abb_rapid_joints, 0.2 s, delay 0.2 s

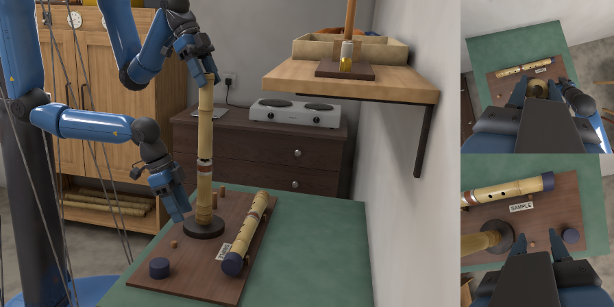R joints -1 -4 94 0 -65 0, 504 -209 134, 42 0 -91, 1 -100 0, 47. L joints -34 21 119 -6 -106 6, 522 -63 449, 51 -24 -83, -42 -91 0, 41. Torso joints 816. Base. Camera 854 -1107 623, -23 92 -32, 97 26 4
T_ROB_R: MoveAbsJ [-1.0,-4.0,93.6,-0.3,-64.6,0.4], vmax, fine, tool0;
T_ROB_R: g_MoveTo 47.5;
T_ROB_L: MoveAbsJ [-34.5,21.3,118.6,-5.5,-106.3,6.2], vmax, fine, tool0;
T_ROB_L: g_MoveTo 40.8;
Set_torso [815.7];
Set_base [0.0,0.0,0.0];

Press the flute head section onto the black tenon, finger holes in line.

T_ROB_L: MoveAbsJ [-34.4,20.1,118.2,-5.4,-104.6,6.4], vmax, fine, tool0;
T_ROB_L: g_MoveTo 30.9;
Set_base [0.0,0.1,0.0];
